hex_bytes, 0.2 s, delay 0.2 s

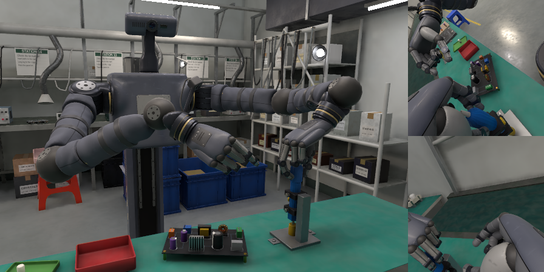R 98 161 616, 76 56 33, 39 0 -92, 18, tips 15 24 125, 15 70 125, 6 44 74, -10 40 66, -22 39 59. L 226 210 675, 0 100 0, 97 0 24, 24, tips 16 -25 125, 24 -64 125, 7 -65 125, -10 -40 66, -22 -39 59. Base. Camera 381, 0 18 98, 100 0 0

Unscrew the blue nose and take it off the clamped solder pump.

800800800800800800CFB8008008008008008008008008008008008008008008008038038047F780C338EE180F76E7D77FB8537E880384C7E38018007D980B7FD7E7800800800
